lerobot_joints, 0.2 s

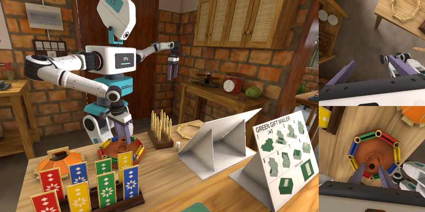R joints 93 77 -113 113 -89 63 136, 389 -337 83, 4 19 -98, -97 22 0, 51. L joints -15 108 29 118 -68 93 -145, 349 375 301, 0 0 -100, 0 -100 0, 128. Torso joints 372. Base. Camera 837 -899 538, -40 85 -35, 90 44 6
{"right_j1.pos": 93.1, "right_j2.pos": 77.0, "right_j3.pos": -112.8, "right_j4.pos": 112.5, "right_j5.pos": -89.1, "right_j6.pos": 63.1, "right_j7.pos": 136.3, "right_grip.pos": 40, "left_j1.pos": -15.2, "left_j2.pos": 108.3, "left_j3.pos": 29.3, "left_j4.pos": 117.6, "left_j5.pos": -68.2, "left_j6.pos": 93.1, "left_j7.pos": -144.7, "left_grip.pos": 100, "t1.pos": 372.4, "forward.pos": 0.0, "left.pos": 0.0, "turn_left.pos": 0.0}

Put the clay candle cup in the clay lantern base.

{"right_j1.pos": 92.0, "right_j2.pos": 78.1, "right_j3.pos": -113.2, "right_j4.pos": 113.0, "right_j5.pos": -89.6, "right_j6.pos": 62.5, "right_j7.pos": 134.3, "right_grip.pos": 32, "left_j1.pos": -15.2, "left_j2.pos": 108.2, "left_j3.pos": 29.3, "left_j4.pos": 117.6, "left_j5.pos": -68.2, "left_j6.pos": 93.1, "left_j7.pos": -144.7, "left_grip.pos": 100, "t1.pos": 372.5, "forward.pos": -0.1, "left.pos": 0.0, "turn_left.pos": 0.0}
